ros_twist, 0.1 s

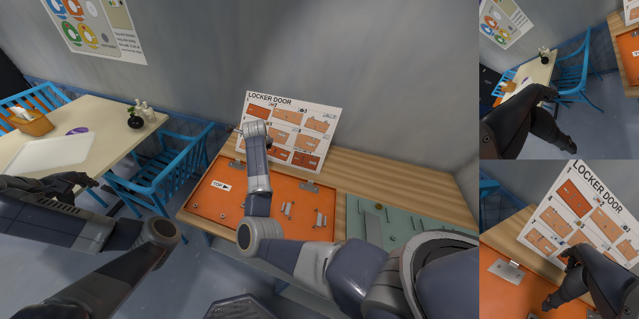R 648 -198 109, 0 0 -100, 83 -56 0, 69, tips 15 -10 124, 16 104 124, 6 44 80, -10 41 66, -21 39 60. L 449 351 222, 0 0 -100, -100 0 0, 96, tips 15 12 123, 21 -106 124, 4 -106 125, -13 -107 122, -28 -104 102. Base. Camera 113 -15 667, 67 -13 -73, -19 -98 0

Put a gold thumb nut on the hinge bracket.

right_twist: {linear: {x: 0.000, y: 0.000, z: 0.000}, angular: {x: 0.00, y: 0.00, z: 0.00}}
right_gripper: {position: 0.071}
right_thumb: {thumb_x: 0.000, thumb_y: 0.000, thumb_z: 0.000}
right_index: {index_x: 0.000, index_y: 0.000, index_z: 0.000}
right_middle: {middle_x: -0.004, middle_y: 0.012, middle_z: -0.026}
right_ring: {ring_x: 0.000, ring_y: 0.000, ring_z: 0.000}
right_little: {little_x: 0.000, little_y: 0.000, little_z: 0.000}
left_twist: {linear: {x: 0.000, y: 0.000, z: 0.000}, angular: {x: 0.00, y: 0.00, z: 0.00}}
left_gripper: {position: 0.096}
left_thumb: {thumb_x: 0.000, thumb_y: 0.000, thumb_z: 0.000}
left_index: {index_x: 0.000, index_y: 0.000, index_z: 0.000}
left_middle: {middle_x: 0.000, middle_y: 0.000, middle_z: 0.000}
left_ring: {ring_x: 0.000, ring_y: 0.000, ring_z: 0.000}
left_little: {little_x: 0.000, little_y: 0.000, little_z: 0.000}
cmd_vel: {linear: {x: 0.000, y: 0.000}, angular: {z: 0.00}}
